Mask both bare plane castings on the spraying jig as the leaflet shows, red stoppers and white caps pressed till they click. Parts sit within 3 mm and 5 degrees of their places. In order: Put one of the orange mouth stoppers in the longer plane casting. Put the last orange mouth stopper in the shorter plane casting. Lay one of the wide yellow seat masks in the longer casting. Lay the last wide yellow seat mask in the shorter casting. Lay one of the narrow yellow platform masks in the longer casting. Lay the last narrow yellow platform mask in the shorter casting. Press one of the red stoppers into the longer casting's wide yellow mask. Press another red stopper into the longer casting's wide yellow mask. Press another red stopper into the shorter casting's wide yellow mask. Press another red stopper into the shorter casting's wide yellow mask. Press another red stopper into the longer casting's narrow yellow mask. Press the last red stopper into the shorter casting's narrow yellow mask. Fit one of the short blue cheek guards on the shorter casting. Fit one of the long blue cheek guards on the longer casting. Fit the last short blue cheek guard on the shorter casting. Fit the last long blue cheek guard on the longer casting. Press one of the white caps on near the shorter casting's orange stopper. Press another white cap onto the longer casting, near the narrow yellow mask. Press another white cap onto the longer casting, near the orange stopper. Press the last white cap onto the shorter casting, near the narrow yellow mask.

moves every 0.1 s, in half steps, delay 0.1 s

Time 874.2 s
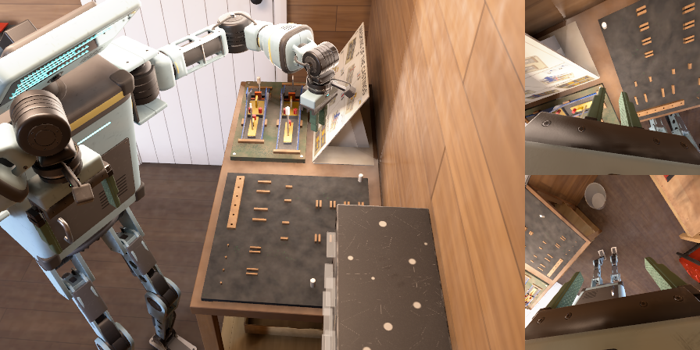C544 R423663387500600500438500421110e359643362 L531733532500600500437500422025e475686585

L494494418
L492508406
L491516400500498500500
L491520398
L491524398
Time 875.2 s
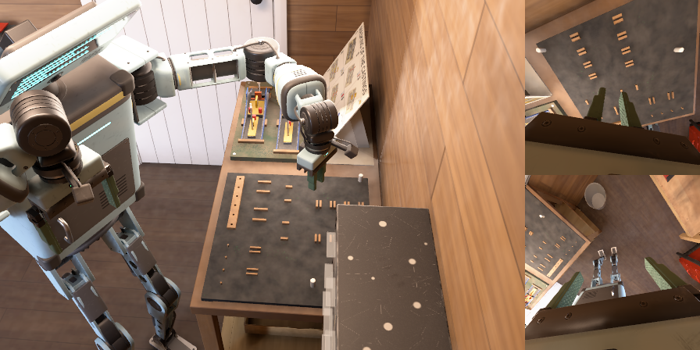C544 R424663387500600500438500421110e359643362 L526742481500600501438500421025e494689553

L491536402500498498500
L491536402
L491538402498498500500
L492542404
L492546406
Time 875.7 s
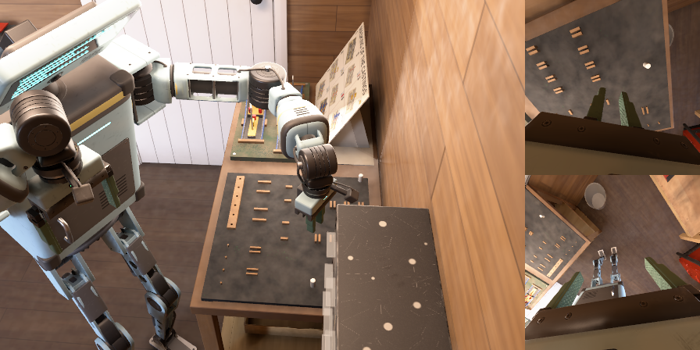C544 R424663387500600500438500421110e359643362 L524752454499600500440500420025e497694529

L493548412
L493550424
L494548446500498498500
L497542464
L499532480
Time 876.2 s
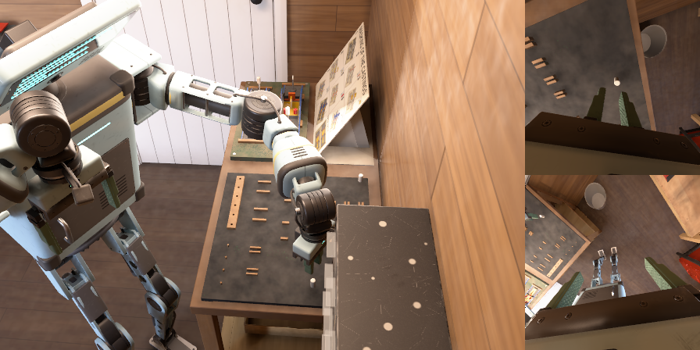C544 R424663387500600500438500421110e359643362 L522765435500600501440500420025e493700506

L501520492
L502512498
L500504500
hold
hold
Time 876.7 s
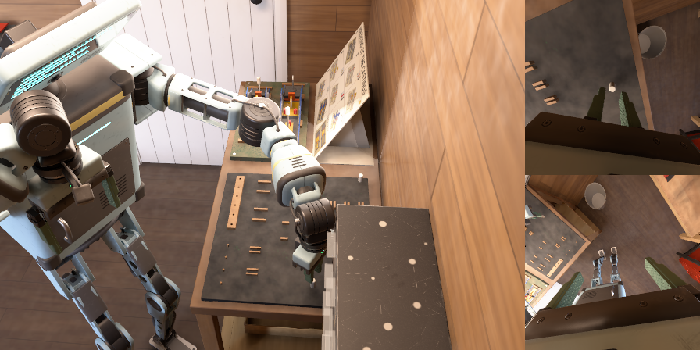C544 R424663387500600500438500421110e359643362 L522769433500600500440500420025e492703503

hold
L500512500
L500524500
L500536502
L500540500
L500534500
